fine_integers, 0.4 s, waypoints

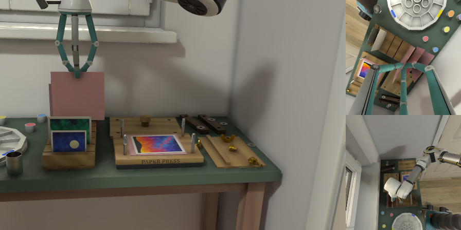R 495 -118 177, 2 -1 -100, 98 21 1, 0, tips 0 -7 199, 5 4 200, -5 4 199. Base. Camera -451 -381 380, 95 2 -30, 4 -100 5
49451,-11825,17653,19632,24321,82,0,0,-705,19939,463,375,19954,-476,372,19941,0,0,0

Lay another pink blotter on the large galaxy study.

50100,-25990,22536,14709,23369,-1037,0,0,13,19705,-265,-177,19644,238,-171,19628,1,4,1
